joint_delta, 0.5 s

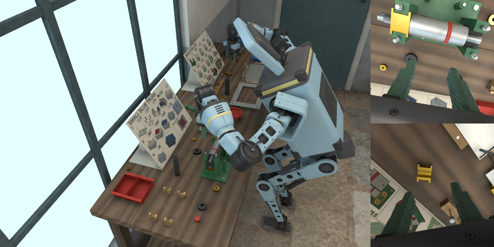R joints 135 71 -90 94 -85 101 142, 500 -462 131, 0 1 -100, -88 47 0, 53. L joints 135 79 -72 120 108 -114 44, 381 401 200, -1 0 -100, 0 100 0, 46. Torso joints 315. Base. Camera 21 1373 1083, 34 -71 -62, -92 -38 -7

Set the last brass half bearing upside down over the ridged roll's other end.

R433494483476466419673500 L500500500502499500501500 B500500500
